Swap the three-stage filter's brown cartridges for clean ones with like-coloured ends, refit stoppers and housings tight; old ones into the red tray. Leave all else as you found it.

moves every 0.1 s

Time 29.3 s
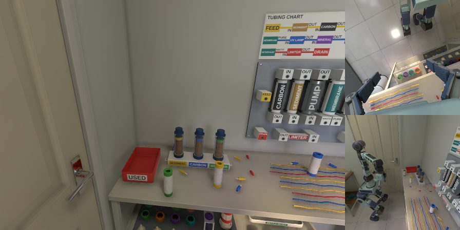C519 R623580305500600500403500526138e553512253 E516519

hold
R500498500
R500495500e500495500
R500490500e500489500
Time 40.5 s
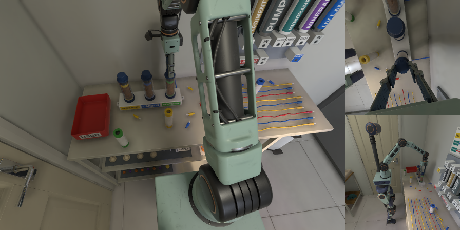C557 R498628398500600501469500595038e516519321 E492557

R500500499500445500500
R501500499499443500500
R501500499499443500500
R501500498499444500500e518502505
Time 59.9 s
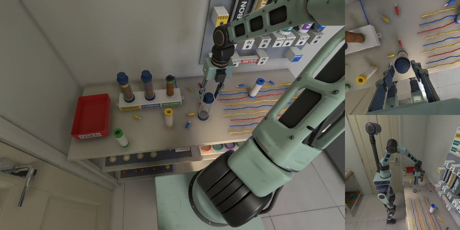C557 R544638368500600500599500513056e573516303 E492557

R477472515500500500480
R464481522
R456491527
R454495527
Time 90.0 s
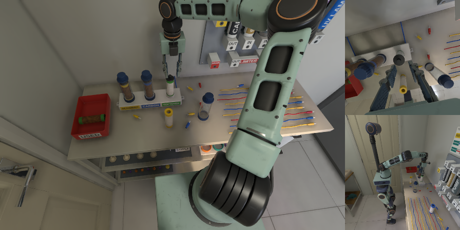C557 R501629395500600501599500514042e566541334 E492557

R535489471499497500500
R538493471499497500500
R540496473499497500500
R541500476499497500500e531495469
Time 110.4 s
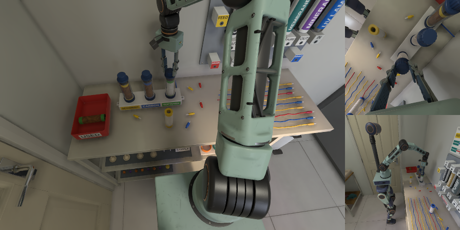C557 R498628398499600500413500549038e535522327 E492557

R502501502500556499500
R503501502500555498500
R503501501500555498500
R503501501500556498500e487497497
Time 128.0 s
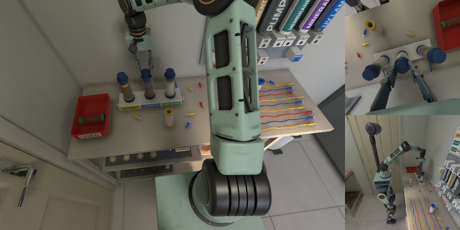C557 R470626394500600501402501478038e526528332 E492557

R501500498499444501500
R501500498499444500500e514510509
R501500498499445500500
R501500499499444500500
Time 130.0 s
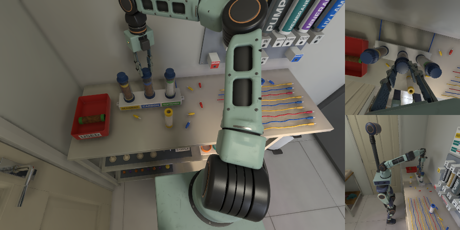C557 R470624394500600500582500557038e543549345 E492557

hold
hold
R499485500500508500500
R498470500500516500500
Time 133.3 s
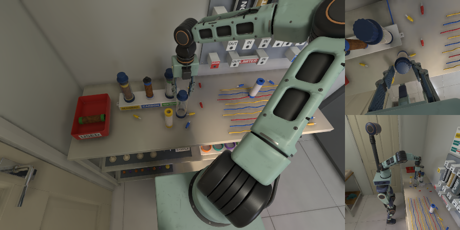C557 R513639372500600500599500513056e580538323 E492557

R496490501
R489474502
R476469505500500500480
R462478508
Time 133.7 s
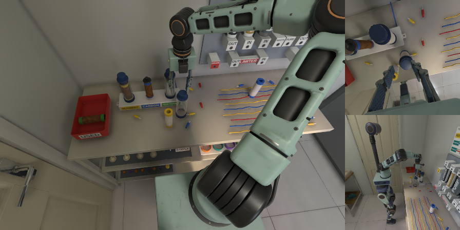C557 R508630373500600501599500513054e576535323 E492557

R454489511
R452495514e465508526
R453498517e464513527
R455502522
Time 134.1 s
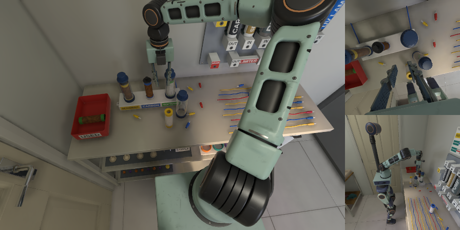C557 R490627378500600500599500513036e561538334 E492557

R459506528
R463510533
R472515530
R483522521
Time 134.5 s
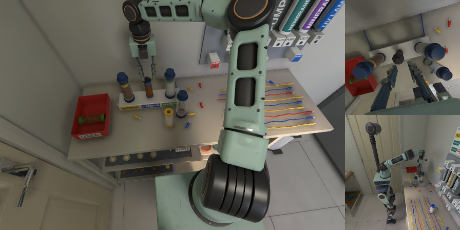C557 R472631391501600499599500513036e544546343 E492557

R493519512
R499509505
R500502501
hold
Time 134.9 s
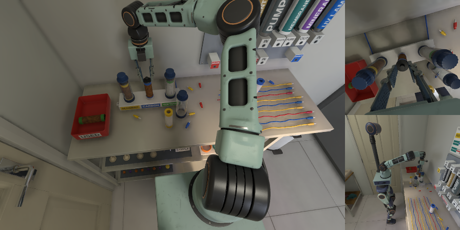C557 R470636394500600500599500513036e541550346 E492557

hold
R500499501500500500490
R500498501
R500499501500500500465
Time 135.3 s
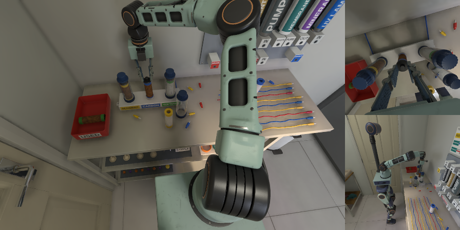C557 R470635395500600500599500513026e541550346 E492557

hold
R500500500
hold
hold
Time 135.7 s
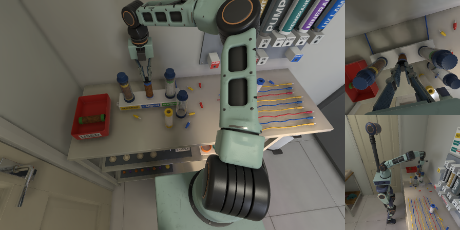C557 R470635395500600500599500513015e541549346 E492557

hold
R500497500
R500492500
R500484500e501496498
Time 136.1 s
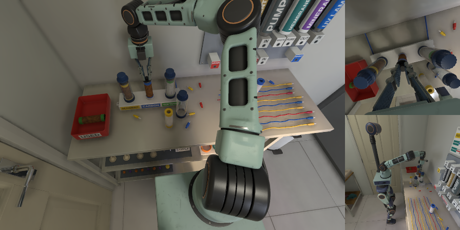C557 R470634394500600500599500513014e541549345 E492557

R500478500e501494497
R500482500
R500492500
hold
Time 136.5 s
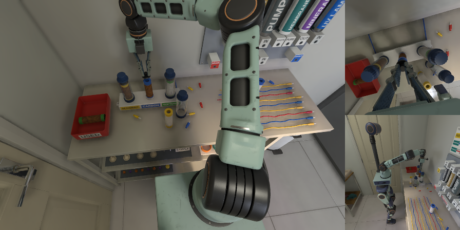C557 R470628395500600500599500513014e541547344 E492557

hold
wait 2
R501497481
R502496463
R504509458
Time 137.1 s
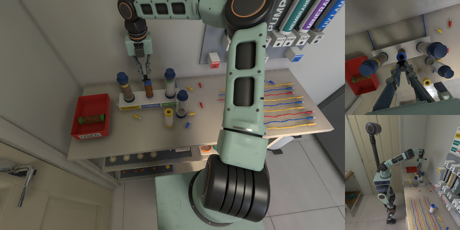C557 R470627387500600501599500513014e545542341 E492557

R506527465e515500497
R506540473
R505543478
R503545481
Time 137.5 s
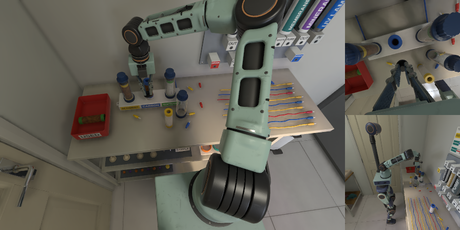C557 R472642374500600501599500513014e549544341 E492557

R502546484e501517509
R503547486
R502547489
R501540493
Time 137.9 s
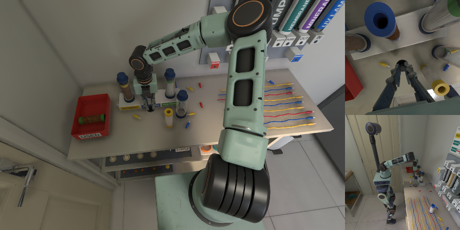C557 R473663368500600500599500513014e548552345 E492557

R501533496
R501522499e498515506
R500514500
R500506500
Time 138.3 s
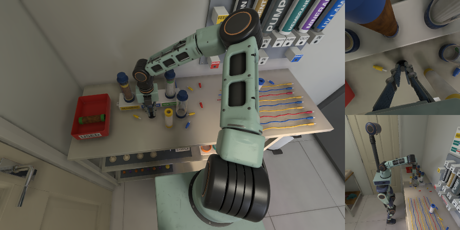C557 R473674367500600500599500513014e546558348 E492557

R500502500
hold
hold
R500500500500500500515
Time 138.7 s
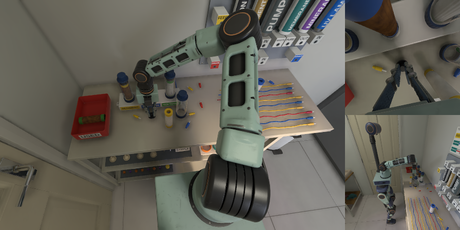C557 R474674367500600500599500513015e546558348 E492557

hold
hold
hold
R499494501502501499535
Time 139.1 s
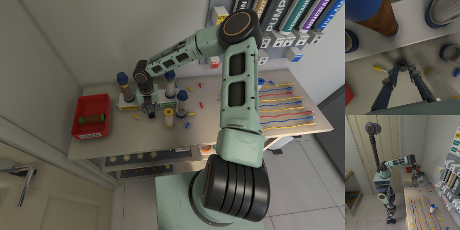C557 R474674367500600501599500512031e546558348 E492557

R499485502507502498500
R498481503512503498500
R498484505515505497500
R498489507517506497500
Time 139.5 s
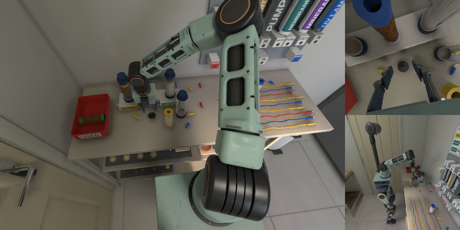C557 R473667369504599516600495507064e541548345 E492557

R496491507517505497500e476482493
R496491507517505497500e476488494
R496491509517505498500e475491495
R497492510518505498500e474494496
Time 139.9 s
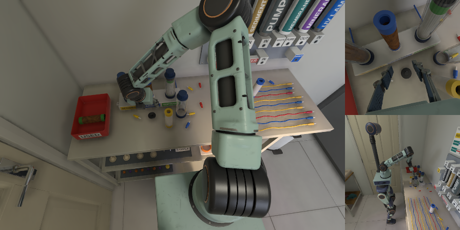C557 R471663372509591540600491498064e531541342 E492557

R497492510518505498500e474499498
R496493509517504499500
R496493510517504499500
R496493510518504499500
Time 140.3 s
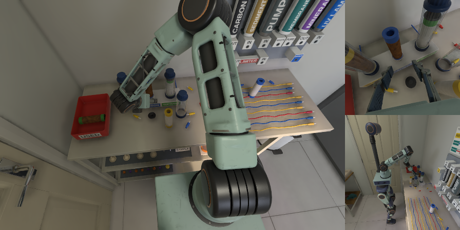C557 R469660376514577562599492489064e520542341 E492557

R496493510518504499500
R497494510518504500500
R497494511518504500500e474519503
R497495511518503500500e475521503
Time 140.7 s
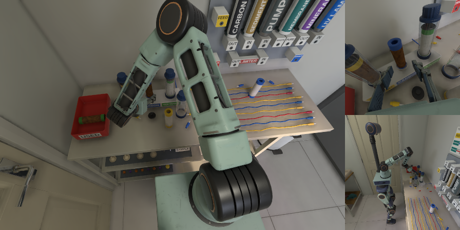C557 R468657381518555581598496480064e508548342 E492557

R498495513518502500500e476521501
R501496518514502500500e486516502
R505498527e501506503
R507500526501500500500e509500503
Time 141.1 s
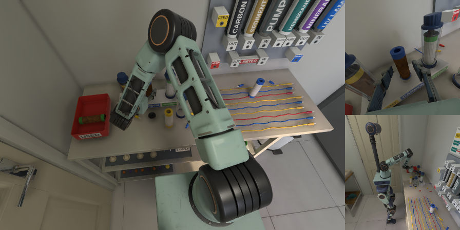C557 R468655389520542588597500478064e502554343 E492557

R504500514
hold
hold
hold
hold
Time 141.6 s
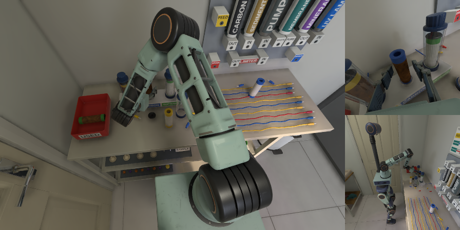C557 R469655393520542588598500478064e504554343 E492557

hold
R500501499
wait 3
R499500500500500500485
R498501500500500500460
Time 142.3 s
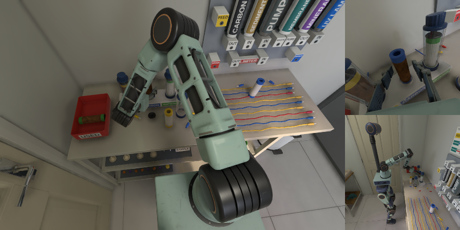C557 R469655392520542588598500478064e504554343 E492557

R499501500500500500460
R500500500500500500460
R500499501500500500460
R500500501500500500490
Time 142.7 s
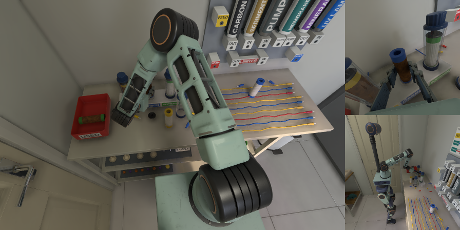C557 R469656392520542588598500478037e503554343 E492557

R500500500500500500490
R500499500500500500490
R500497500
R500493500
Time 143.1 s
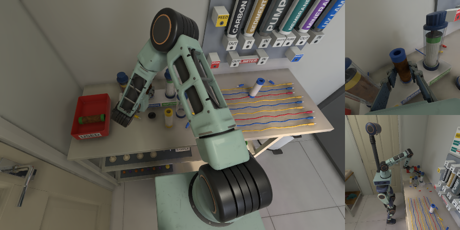C557 R469656392520542588598500478037e504554343 E492557

R499488499
R500482499
R500477499
R500475499e506484495
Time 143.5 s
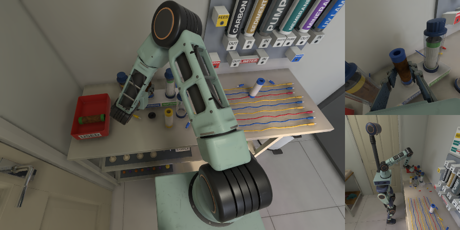C557 R469651392520543588598500478037e505549341 E492557

R500479498
hold
R500503500
R500505501
